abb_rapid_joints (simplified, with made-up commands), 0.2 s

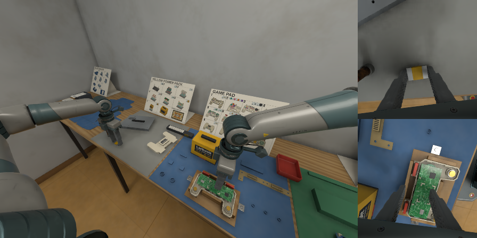R joints 113 16 -113 123 -80 65 14, 443 -18 69, 0 0 -100, -100 5 0, 54. L joints 115 82 -124 102 91 -80 13, 485 588 16, 0 0 -100, -9 -100 0, 46. Torso joints 603. Base. Camera 136 37 544, 77 31 -56, 38 -93 0
T_ROB_R: MoveAbsJ [112.8,16.0,-113.0,123.2,-79.8,64.9,13.8], v10, fine, tool0;
T_ROB_R: g_MoveTo 54.3;
T_ROB_L: MoveAbsJ [114.8,81.9,-124.2,101.5,91.3,-79.8,13.3], v10, fine, tool0;
T_ROB_L: g_MoveTo 46.5;
Set_torso [602.6];
Set_base [0.0,0.0,0.0];

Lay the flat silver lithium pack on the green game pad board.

T_ROB_R: MoveAbsJ [112.0,20.9,-113.1,117.3,-77.9,68.0,-9.3], v300, fine, tool0;
T_ROB_R: g_MoveTo 49.3;
T_ROB_L: MoveAbsJ [114.4,81.8,-123.9,101.4,91.3,-79.8,13.2], v10, fine, tool0;
T_ROB_L: g_MoveTo 36.8;
